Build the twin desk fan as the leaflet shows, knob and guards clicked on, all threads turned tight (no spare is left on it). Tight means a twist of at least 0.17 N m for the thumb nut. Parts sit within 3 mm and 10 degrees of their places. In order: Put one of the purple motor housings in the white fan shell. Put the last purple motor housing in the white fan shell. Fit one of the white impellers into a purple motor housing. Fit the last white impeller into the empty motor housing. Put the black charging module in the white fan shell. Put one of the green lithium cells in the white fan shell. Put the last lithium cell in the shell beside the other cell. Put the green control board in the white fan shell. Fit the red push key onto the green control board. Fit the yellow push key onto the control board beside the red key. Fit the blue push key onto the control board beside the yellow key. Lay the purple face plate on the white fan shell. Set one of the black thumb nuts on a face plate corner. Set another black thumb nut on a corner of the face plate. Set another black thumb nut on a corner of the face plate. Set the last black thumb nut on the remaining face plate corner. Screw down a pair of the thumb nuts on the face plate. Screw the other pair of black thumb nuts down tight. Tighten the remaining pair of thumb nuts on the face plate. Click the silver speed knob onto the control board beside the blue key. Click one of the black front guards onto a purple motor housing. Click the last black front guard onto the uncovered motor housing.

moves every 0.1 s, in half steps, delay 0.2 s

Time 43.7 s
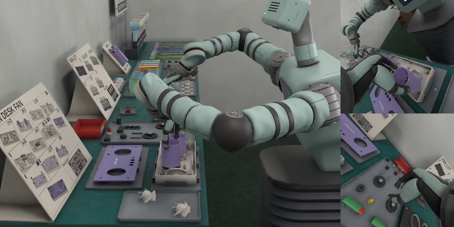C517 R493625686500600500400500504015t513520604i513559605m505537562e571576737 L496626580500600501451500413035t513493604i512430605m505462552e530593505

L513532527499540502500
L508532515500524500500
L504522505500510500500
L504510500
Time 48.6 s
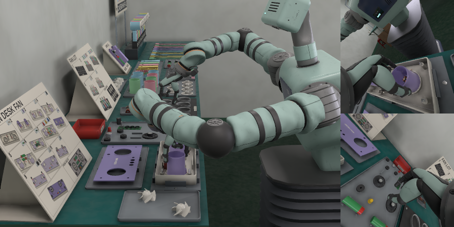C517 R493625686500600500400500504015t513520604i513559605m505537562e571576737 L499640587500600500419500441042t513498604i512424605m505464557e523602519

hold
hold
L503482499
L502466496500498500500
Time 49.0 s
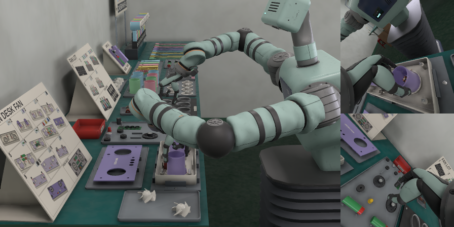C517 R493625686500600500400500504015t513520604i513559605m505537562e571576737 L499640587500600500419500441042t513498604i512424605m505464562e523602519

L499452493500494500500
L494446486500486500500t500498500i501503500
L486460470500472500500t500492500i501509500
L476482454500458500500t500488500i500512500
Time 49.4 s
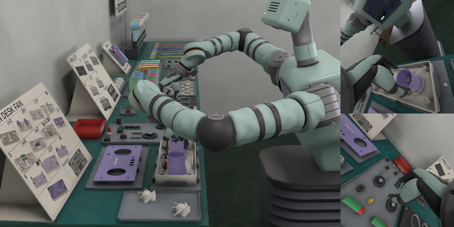C517 R493625686500600500400500504015t513520604i513559605m505537562e571576737 L498631586500600500422500437041t513498604i512424605m505464562e523596517

L469494442500446500500t500489500i500512500
L464500434500438500500t500491500i500510500
L463510432502438501500t500491500i500505500
L465522433502436501500t500502500i500501500
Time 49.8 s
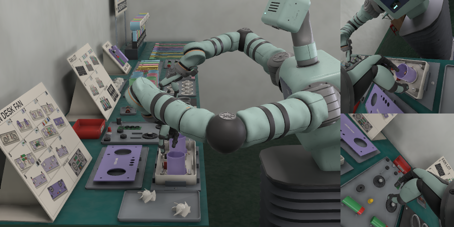C517 R493625686500600500400500504015t513520604i513559605m505537562e571576737 L492629576500600500447500415023t513487605i513437605m505464562e528595509

L464536434500436500500t500498499i500507499m500500499e541506456
L463544436499438502500t500499500i500502500m500500501
L466548440499442502500t500498500m500500501
L472546445499448502500t500494499i500504499m500499500
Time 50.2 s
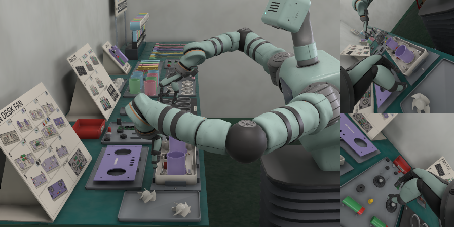C517 R493625686500600500400500504015t513520604i513559605m505537562e571576737 L484636562501600500493500400017t513483604i513443605m505464562e537596497

L480536460499462502500t500499500i499500500m500499500
L489526478500478500500t500497500i500503500
L496512491500490500500t500500501i500497501
hold
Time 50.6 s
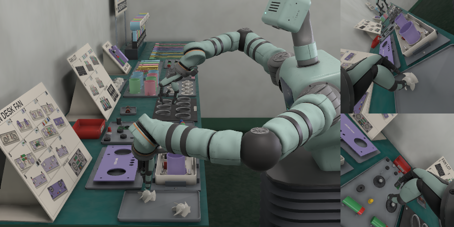C517 R493625686500600500400500504015t513520604i513559605m505537562e571576737 L478646551500600500528500404013t513479604i512444605m505463562e544599491

Li500498500
hold
L503498499
hold
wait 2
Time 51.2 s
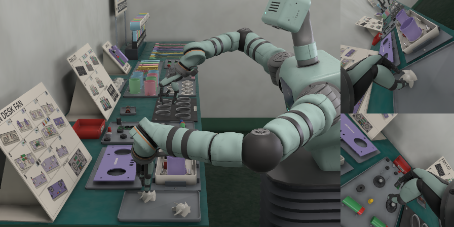C517 R493625686500600500400500504015t513520604i513559605m505537562e571576737 L477647551500600500529500404014t513479605i513443605m505463562e545599491

hold
L502496501
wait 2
L503498504
L503500504
L502508501
L503518499
L503520499
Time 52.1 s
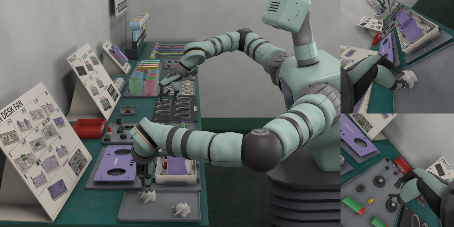C517 R493625686500600500400500504015t513520604i513559605m505537562e571576737 L477647551500600500529500404014t513479605i513443605m505463562e544599491

L502516501
L502508501
hold
hold
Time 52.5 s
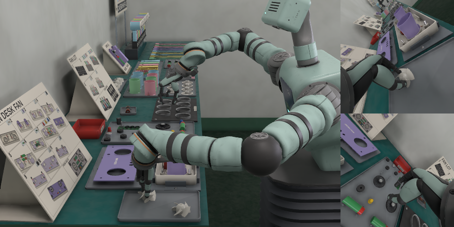C517 R493625686500600500400500504015t513520604i513559605m505537562e571576737 L477651551500600500529500404014t513479605i513443605m505463562e544601491

Lt500496500i500503500
Lt500493500i500505500
hold
Lt500497499i500502499
Lt500497499i500503499m500500499
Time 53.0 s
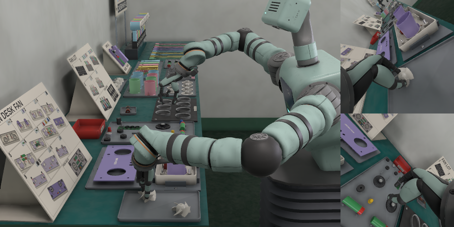C517 R493625686500600500400500504015t513520604i513559605m505537562e571576737 L477652551500600500529500404011t513477605i513444606m505463562e544601491

Lm500500498
Lm500500497
hold
hold
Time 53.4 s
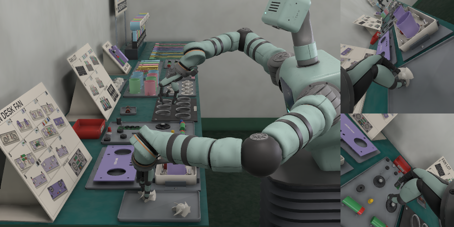C517 R493625686500600500400500504015t513520604i513559605m505537562e571576737 L477652551500600500529500404010t513476605i512444605m506463560e544601491

L503482499
L502462501
L505440512
L510422528
L516414556
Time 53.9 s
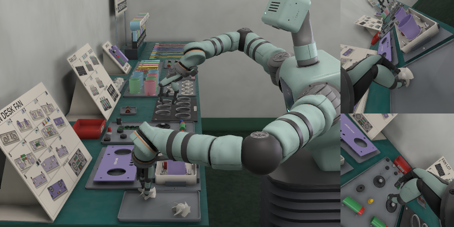C517 R493625686500600500400500504015t513520604i513559605m505537562e571576737 L477648551500600500529500404010t513476605i512444605m506463559e544600491

L525418583
L531438601e463470533
L533462611
L534482614
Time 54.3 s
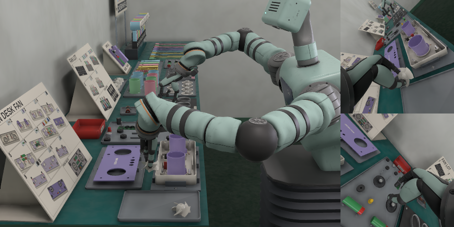C517 R493625686500600500400500504015t513520604i513559605m505537562e571576737 L481631563500600500529500404010t513476605i512444605m506463559e541592493

L536494615502498501500
L536500615
L534502614
L536504615
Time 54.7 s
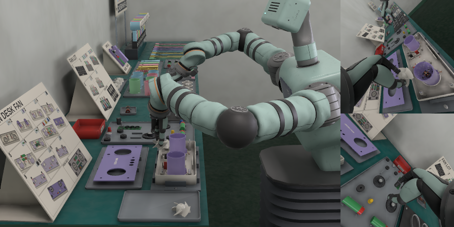C517 R493625686500600500400500504015t513520604i513559605m505537562e571576737 L488627588500600500530500405010t513476605i512444605m506463559e532589504

L535504612
L532504604
L527504592
L521504565
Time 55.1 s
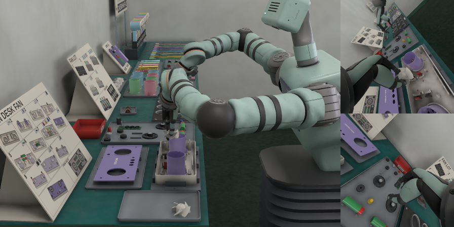C517 R493625686500600500400500504015t513520604i513559605m505537562e571576737 L496628616500600500530500405010t513476605i512444605m506463559e520589525

L513504536
L505504512
L502506501
L501506498
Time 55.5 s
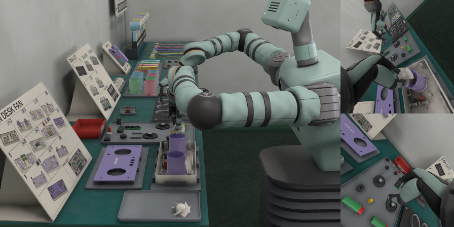C517 R493625686500600500400500504015t513520604i513559605m505537562e571576737 L500629628500600500530500405010t513476605i512444605m506463559e517589533

L501504498
L504502497
L504502497
hold
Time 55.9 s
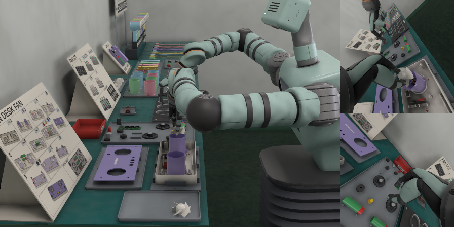C517 R493625686500600500400500504015t513520604i513559605m505537562e571576737 L499631629500600500530500405010t513476605i512444605m506463559e517590534

hold
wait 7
L502496496
hold
hold
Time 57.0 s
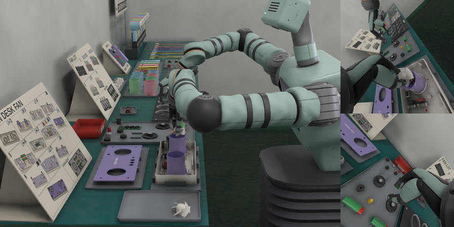C517 R493625686500600500400500504015t513520604i513559605m505537562e571576737 L500632628500600500530500405010t513476605i512444605m506463559e517591533

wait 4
L502498496499500497500
hold
L501504498501500498500
L501508498
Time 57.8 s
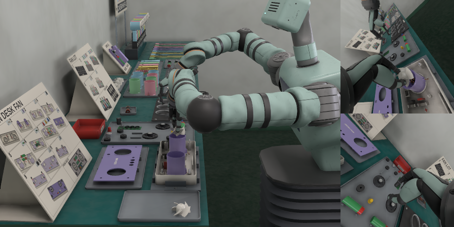C517 R493625686500600500400500504015t513520604i513559605m505537562e571576737 L500632628501600500530499405010t513476605i512444605m506463559e517591533

L501508498
L501508498
hold
hold
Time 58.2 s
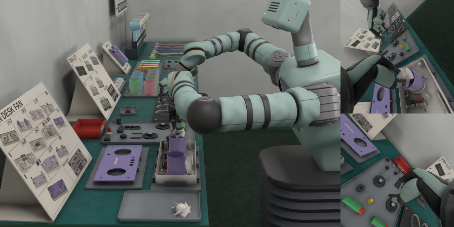C517 R493625686500600500400500504015t513520604i513559605m505537562e571576737 L499633628502600500530500405010t513476605i512444605m506463559e517592533

hold
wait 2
L504500497
L504504497
L501510498
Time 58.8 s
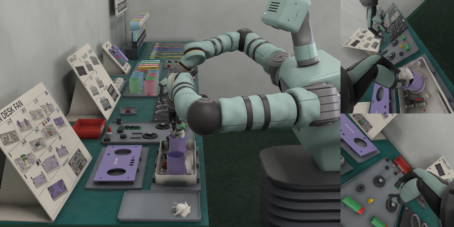C517 R493625686500600500400500504015t513520604i513559605m505537562e571576737 L499635628502600500530500405010t513476605i512444605m506463559e517593533

L501514498
L503510499
L503506499i501502499
Lt500499500i500501500
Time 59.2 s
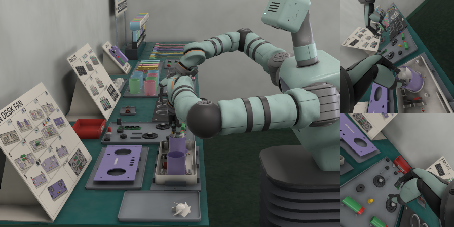C517 R493625686500600500400500504015t513520604i513559605m505537562e571576737 L499637628502600500530500405010t513476605i512444605m506463559e517594533

Lt500501500i500499500
Lt500502500i500499500
Lt500502500i500498500
Lt500503500i500497500
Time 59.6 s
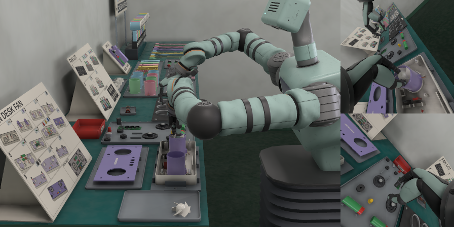C517 R493625686500600500400500504015t513520604i513559605m505537562e571576737 L499638628502600500530500405011t512477605i513443605m506463559e518595533

Lt500505500i500495500
hold
Lt500506500i499494500
Lt500506500i499493500
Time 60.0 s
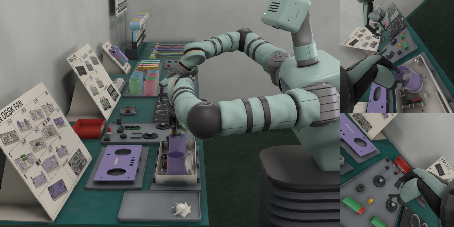C517 R493625686500600500400500504015t513520604i513559605m505537562e571576737 L499638628502600500530500405013t513478605i513443605m506463559e518595533

Lt500499500i500499501m500500503
Lt500498500i500502501
hold
Lt500498500
Lt500497499i500502499m500500499
L504496497i500502499m500500498
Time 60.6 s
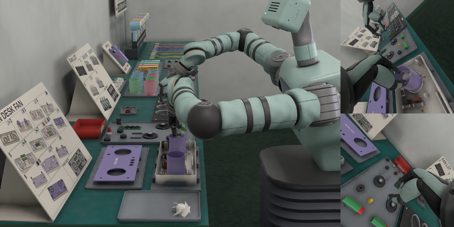C517 R493626686500600500400500504015t513520604i513559605m505537562e571576737 L499638628502600500530500405011t513477604i513443606m506463562e518595533

Lt499500500i500502500m500501500
Lt499500500i500502500m500501500
Lm500500499
L501494498t500499500
L503480499t500501501i500499501m500500502
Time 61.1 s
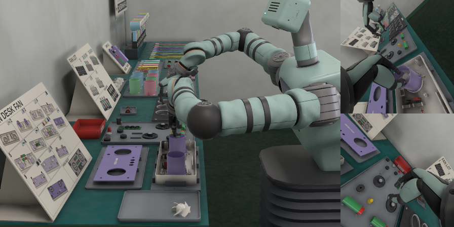C517 R493625686500600500400500504015t513520604i513559605m505537562e571576737 L499638628502600500530500405007t513475604i513447605m506464561e518595533

L504466497m500500502
L502466492i500499500
L501474480498498499500t500503500i499498500
L502484452498494499500t500503500i499497500
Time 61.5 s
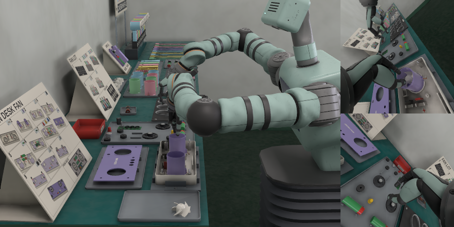C517 R493625686500600500400500504015t513520604i513559605m505537562e571576737 L499633628501600500530500405009t512476605i513446606m506464562e518592533

L504492421500488500500i500497500
L505496394500484500500
L504498378500484500500
L505498372500482500500
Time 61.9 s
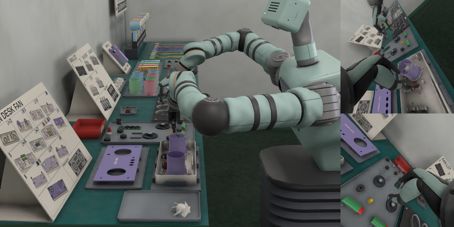C517 R493625686500600500400500504015t513520604i513559605m505537562e571576737 L500631612501600500538499407013t512478605i513443605m506463562e523590518

L505498372498482499500
L505498372498482499500
L505500372498482499500
L505500372498480499500
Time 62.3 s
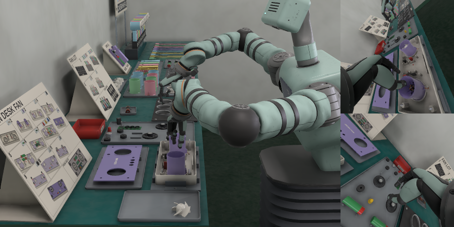C517 R493625686500600500400500504015t513520604i513559605m505537562e571576737 L500631584501600501550500413013t512479605i513442605m506463562e539587496

L505500372500480500500
L503510371500482500500
L503524371497482501500
L504544378497482501500
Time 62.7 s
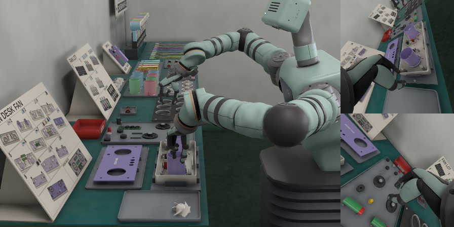C517 R493625686500600500400500504015t513520604i513559605m505537562e571576737 L500632560500600501560501420013t512479605i513442605m506463562e555582484

L503558389498484499500
L504554417498488499500
L504538448497492501500
L501518476
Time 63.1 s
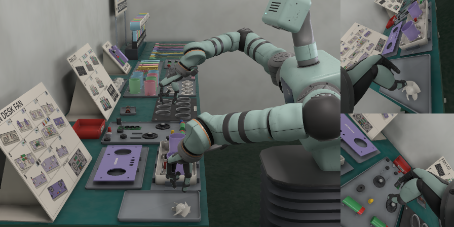C517 R493625686500600500400500504015t513520604i513559605m505537562e571576737 L500644533500600500570500429013t512479605i513442605m506463562e574576478

L501504494500498500500
hold
hold
hold
